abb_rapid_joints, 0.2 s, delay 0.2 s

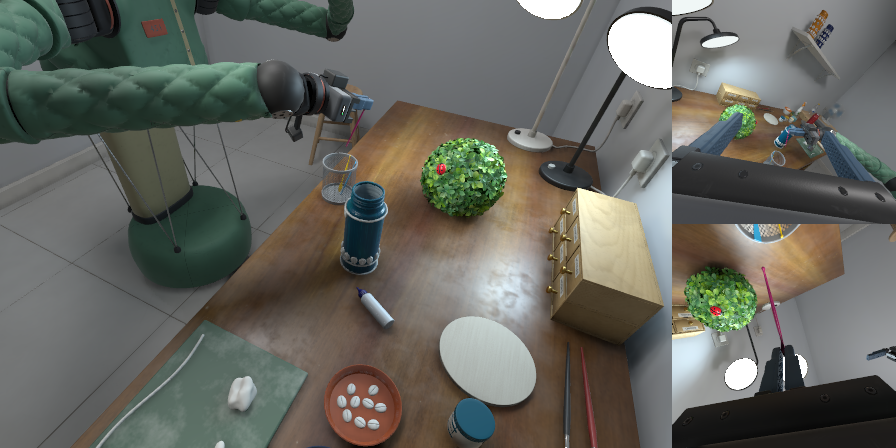R joints 90 58 -91 104 136 -25 -45, 857 -175 246, 41 86 -31, -89 45 7, 5. L joints 58 55 -37 131 53 -43 -124, 714 146 409, 73 -68 -7, -61 -70 37, 110. Torso joints 518. Camera 1097 -827 530, -30 69 -66, 90 44 5
T_ROB_R: MoveAbsJ [90.5,58.3,-90.8,103.8,136.1,-25.1,-45.4], vmax, fine, tool0;
T_ROB_R: g_MoveTo 4.8;
T_ROB_L: MoveAbsJ [58.3,55.0,-36.9,131.5,52.9,-43.0,-124.5], vmax, fine, tool0;
T_ROB_L: g_MoveTo 110.0;
Set_torso [518.1];

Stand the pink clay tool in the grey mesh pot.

T_ROB_R: MoveAbsJ [75.4,60.0,-77.8,106.8,142.1,-23.5,-59.1], vmax, fine, tool0;
T_ROB_R: g_MoveTo 4.3;
T_ROB_L: MoveAbsJ [58.3,54.9,-36.9,131.4,52.9,-43.0,-124.5], vmax, fine, tool0;
